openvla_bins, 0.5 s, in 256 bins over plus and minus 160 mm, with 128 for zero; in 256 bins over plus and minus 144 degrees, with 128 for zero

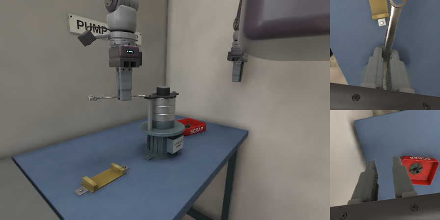R 312 -135 739, -3 97 22, -60 16 -78, 26. L -109 -39 452, -3 97 23, -53 -20 82, 12. Base. Camera 276, 3 -97 -23

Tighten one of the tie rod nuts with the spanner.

128 128 128 128 128 128 71 134 127 132 128 128 128 1 128 128 128
